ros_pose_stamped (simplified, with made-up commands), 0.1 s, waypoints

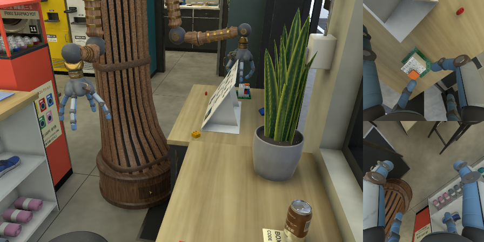R 444 -500 898, 12 0 -99, -70 -71 -8, 195, tips 0 -110 179, 109 0 179, 0 109 179, -109 0 179. L 462 514 884, 1 -1 -100, -74 -68 0, 60, tips 0 37 168, 151 0 153, 0 -42 177, -121 0 176. Base. Camera 1656 -921 1487, -70 56 -45, 63 78 0
right_pose: {position: {x: 0.4439, y: -0.5000, z: 0.8985}, orientation: {x: -0.923, y: 0.379, z: -0.054, w: 0.022}}
right_gripper: {position: 0.1954}
right_thumb: {thumb_x: 0.0000, thumb_y: -0.1096, thumb_z: 0.1789}
right_index: {index_x: 0.1094, index_y: 0.0000, index_z: 0.1790}
right_middle: {middle_x: 0.0000, middle_y: 0.1094, middle_z: 0.1790}
right_ring: {ring_x: -0.1094, ring_y: 0.0000, ring_z: 0.1790}
left_pose: {position: {x: 0.4616, y: 0.5139, z: 0.8843}, orientation: {x: 0.916, y: -0.401, z: 0.006, w: 0.004}}
left_gripper: {position: 0.0597}
left_thumb: {thumb_x: 0.0000, thumb_y: 0.0374, thumb_z: 0.1679}
left_index: {index_x: 0.1505, index_y: -0.0001, index_z: 0.1531}
left_middle: {middle_x: 0.0000, middle_y: -0.0420, middle_z: 0.1767}
left_ring: {ring_x: -0.1214, ring_y: 0.0000, ring_z: 0.1756}
base: {forward: 0.0000, left: 0.0000, turn_left: 0.000}

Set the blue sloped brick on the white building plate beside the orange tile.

right_pose: {position: {x: 0.4441, y: -0.5001, z: 0.8984}, orientation: {x: -0.923, y: 0.379, z: -0.055, w: 0.022}}
left_pose: {position: {x: 0.4610, y: 0.5137, z: 0.8849}, orientation: {x: 0.916, y: -0.401, z: 0.006, w: 0.004}}
left_gripper: {position: 0.0670}
left_thumb: {thumb_x: 0.0000, thumb_y: 0.0378, thumb_z: 0.1678}
left_index: {index_x: 0.1526, index_y: -0.0001, index_z: 0.1509}
left_middle: {middle_x: 0.0000, middle_y: -0.0502, middle_z: 0.1783}
left_ring: {ring_x: -0.1119, ring_y: 0.0000, ring_z: 0.1800}
base: {forward: -0.0001, left: 0.0002, turn_left: 0.000}
